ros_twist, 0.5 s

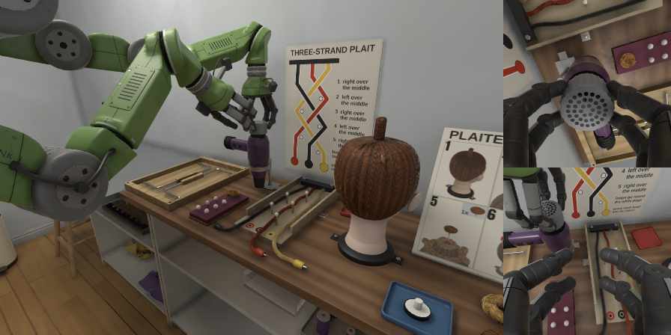R 536 -106 284, 76 0 -65, 0 -100 0, 27, tips 18 -22 147, 18 22 146, -18 22 146, -18 -22 147. L 677 -26 236, -1 0 -100, -97 22 1, 39, tips 19 27 146, 18 -28 146, -18 -28 146, -18 27 146. Base. Camera 47 -635 419, 65 67 -35, 71 -71 -4

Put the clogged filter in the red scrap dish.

right_twist: {linear: {x: 0.001, y: 0.000, z: 0.000}, angular: {x: 0.00, y: 0.00, z: 0.00}}
right_gripper: {position: 0.027}
right_thumb: {thumb_x: 0.000, thumb_y: 0.000, thumb_z: 0.000}
right_index: {index_x: 0.000, index_y: 0.000, index_z: 0.000}
right_middle: {middle_x: 0.000, middle_y: 0.000, middle_z: 0.000}
right_ring: {ring_x: 0.000, ring_y: 0.000, ring_z: 0.000}
left_twist: {linear: {x: 0.000, y: 0.027, z: 0.050}, angular: {x: 0.01, y: -0.10, z: 0.00}}
left_gripper: {position: 0.023}
left_thumb: {thumb_x: 0.000, thumb_y: 0.000, thumb_z: 0.000}
left_index: {index_x: 0.000, index_y: 0.000, index_z: 0.000}
left_middle: {middle_x: 0.000, middle_y: 0.000, middle_z: 0.000}
left_ring: {ring_x: 0.000, ring_y: 0.000, ring_z: 0.000}
cmd_vel: {linear: {x: 0.000, y: 0.000}, angular: {z: 0.000}}
